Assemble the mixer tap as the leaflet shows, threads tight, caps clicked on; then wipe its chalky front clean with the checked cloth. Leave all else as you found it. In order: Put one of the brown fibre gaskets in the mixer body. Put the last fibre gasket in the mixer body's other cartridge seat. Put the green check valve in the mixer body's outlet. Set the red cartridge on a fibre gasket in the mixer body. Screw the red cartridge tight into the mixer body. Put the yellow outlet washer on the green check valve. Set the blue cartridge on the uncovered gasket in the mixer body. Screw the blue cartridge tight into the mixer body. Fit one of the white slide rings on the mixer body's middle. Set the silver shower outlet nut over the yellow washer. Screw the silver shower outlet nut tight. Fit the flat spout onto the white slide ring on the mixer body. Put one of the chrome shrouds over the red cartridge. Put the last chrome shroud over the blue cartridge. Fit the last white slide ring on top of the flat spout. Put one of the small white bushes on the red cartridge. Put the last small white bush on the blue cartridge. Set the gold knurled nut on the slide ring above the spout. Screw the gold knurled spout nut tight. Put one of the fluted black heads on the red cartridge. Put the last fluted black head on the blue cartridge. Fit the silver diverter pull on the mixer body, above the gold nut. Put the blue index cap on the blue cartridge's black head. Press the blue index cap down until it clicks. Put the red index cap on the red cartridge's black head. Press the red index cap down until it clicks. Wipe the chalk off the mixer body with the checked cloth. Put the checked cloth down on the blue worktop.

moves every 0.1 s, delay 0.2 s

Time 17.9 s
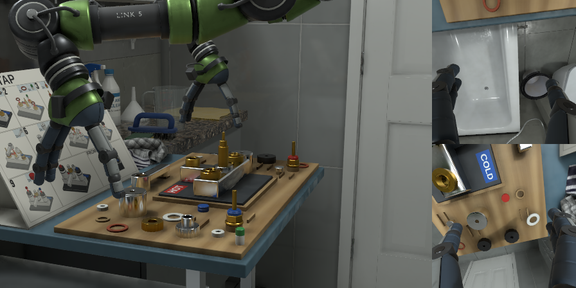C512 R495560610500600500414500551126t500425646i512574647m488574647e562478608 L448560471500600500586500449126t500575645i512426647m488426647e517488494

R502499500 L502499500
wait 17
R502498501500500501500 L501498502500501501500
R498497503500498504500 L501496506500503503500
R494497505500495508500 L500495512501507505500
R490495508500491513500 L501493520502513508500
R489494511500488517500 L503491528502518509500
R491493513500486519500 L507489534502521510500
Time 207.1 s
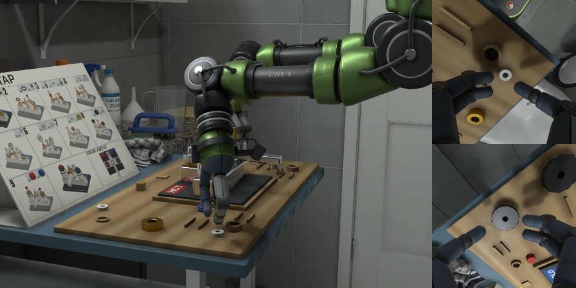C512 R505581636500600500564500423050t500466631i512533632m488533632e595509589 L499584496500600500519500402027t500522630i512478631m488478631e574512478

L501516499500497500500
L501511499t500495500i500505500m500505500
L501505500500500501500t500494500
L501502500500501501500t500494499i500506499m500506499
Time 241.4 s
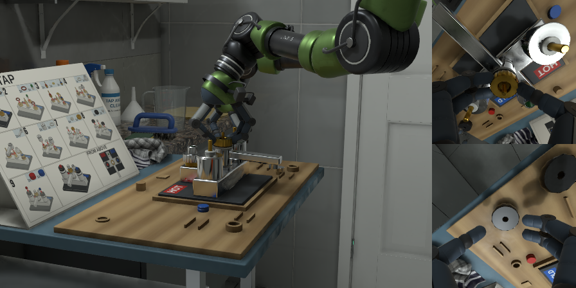C512 R505581636500600500564500423050t500466631i512533632m488533632e595509589 L502565564502600500404502471028t500524628i512478630m488479630e565509496

L500498499502558502500t500494498i500505498m500504499
L499499499502534502500t500501500i500499500m500499500
L500499499502500502500t500502500i500498500m500498500
L500499499501468501500t500503500i500497500m500497500
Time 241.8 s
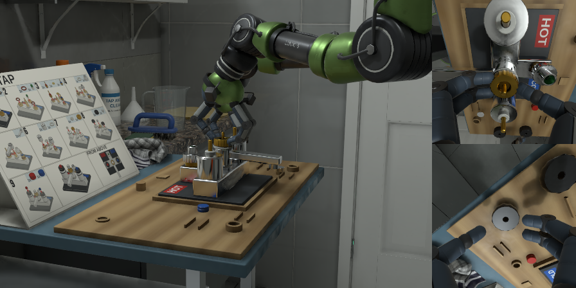C512 R505581636500600500564500423050t500466631i512533632m488533632e595509589 L503565564502600499412502548028t500524628i512478631m488480630e569511487

L501499499500445501500t500503500i500497500m500497500
L500499500500432501500
L500499500500427501500
L500498501500425501500i500497500m500497500
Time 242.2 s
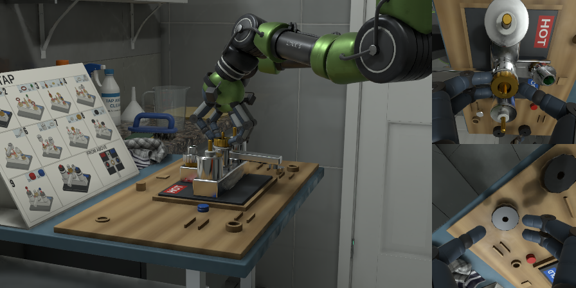C512 R505581636500600500564500423050t500466631i512533632m488533632e595509589 L503565564501600500405501533034t500528629i512476631m488477630e569511488

L500498500499424501500t500496501i500505500m500503500
L500498500499424501500
L500498499499438501500t500496501
Lt500499499i500500499m500500499
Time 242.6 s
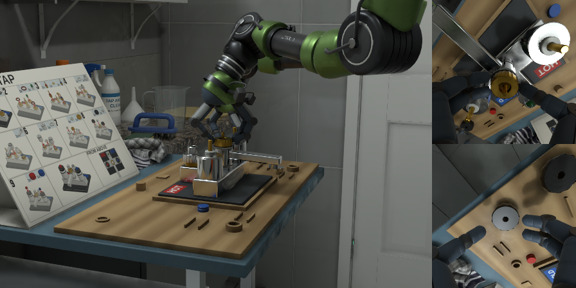C512 R505581636500600500564500423050t500466631i512533632m488533632e595509589 L502565564501600501411501454037t500528629i512474631m488475630e563508498

L501499499499497500500t500494497i500503498m500503499
L501499499499531499500t500489494i500506496m500506497
L501499499499555499500t500494497i500504498m500503499
L501499499500569500500t500493497i500505498m500503499
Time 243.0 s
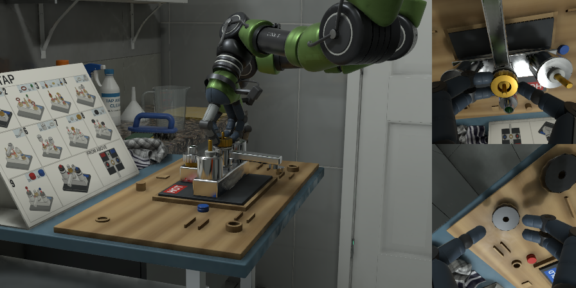C512 R505581636500600500564500423050t500466631i512533632m488533632e595509589 L502565564499600501445500416031t500526629i512478630m488478630e559506505

L501499499500574500500t500492496m500504498
L501499498500576501500t500491496i500507497m500505498
L501499498501575501500t500490495i500508497m500506497
L501499498501574501500t500490495i500508496m500507497
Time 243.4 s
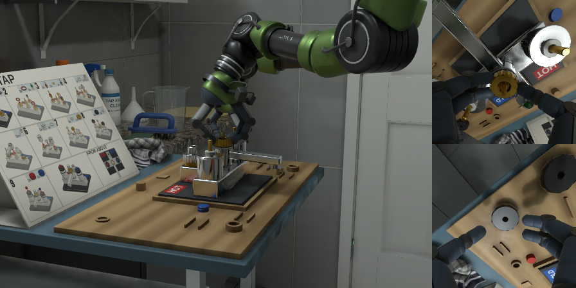C512 R505581636500600500564500423050t500466631i512533632m488533632e595509589 L502565564502600500406501467029t500524628i512478630m488479629e564509496

L500498499502562502500t500494497i500504498m500504498
Lt500499500i500501500m500501500
L500498499502508502500t500502500i500499500m500499500
L500499499501475501500t500503500i500497500m500497500
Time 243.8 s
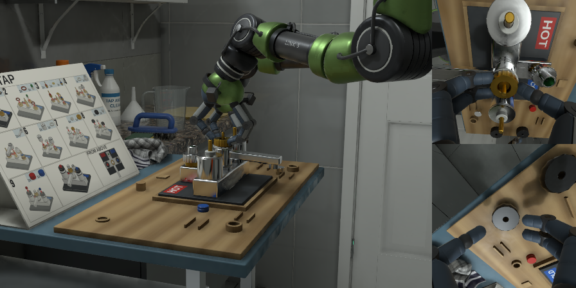C512 R505581636500600500564500423050t500466631i512533632m488533632e595509589 L502565564502600499411502545028t500524628i512478630m488479629e569511487

L500499499500450500500t500503500i500496500m500496500
L500500500500434500500
L500499500500428501500t500501500
L500498501500425502500i500498500m500498500
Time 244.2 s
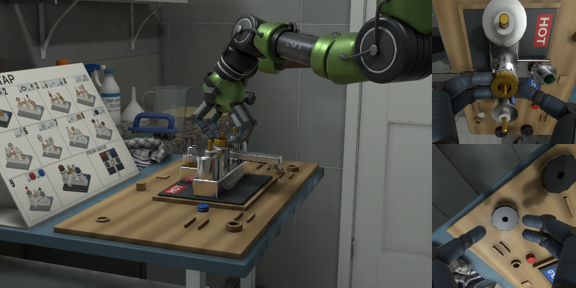C512 R505581636500600500564500423050t500466631i512533632m488533632e595509589 L502565563501600500407501536034t500528628i512476630m488477629e569511487

L500498500499425502500t500496501i500505500m500504501
L500498500499424501500i500505500m500504501
L500498499499433501500t500496501
L500498499499454500500t500499500i500499500m500499500
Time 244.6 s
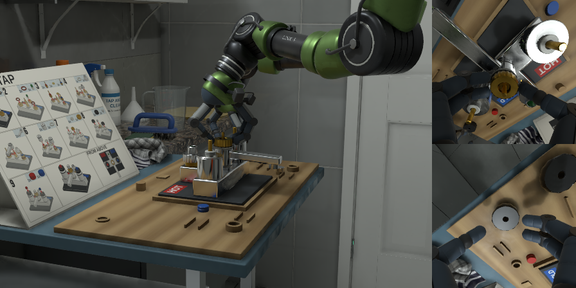C512 R505581636500600500564500423050t500466631i512533632m488533632e595509589 L502565564501600501409501458036t500528629i512474630m488475630e564509497

Lt500495497i500503499m500502499
Lt500489494i500507497m500506497
L502499499t500487493i500510496m500509496
Li500509496
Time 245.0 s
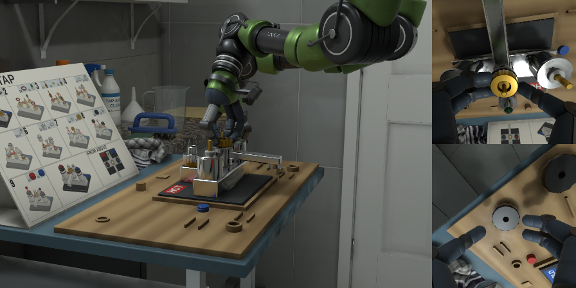C512 R505581636500600500564500423050t500466631i512533632m488533632e595509589 L502565564500600500449500414032t500526630i512477630m488477630e558505506

L502499499500502500500t500487494i500510496m500509497
L502499499500519500500
L502499499500542500500t500488494
L502499499500561500500t500489495
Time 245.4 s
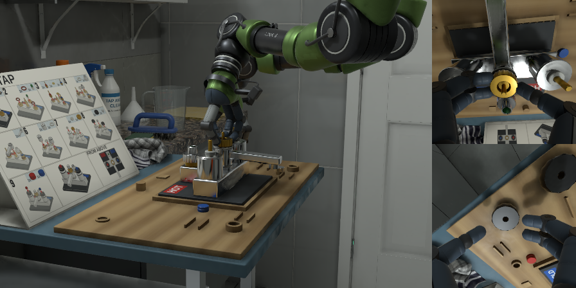C512 R505581636500600500564500423050t500466631i512533632m488533632e595509589 L502565564500600500450500413029t500524628i512478630m488479630e558505506

L502499499500571501500m500508497
L502499498500575501500i500509496
L502499498500576501500m500507497
L501499498500576501500t500490495
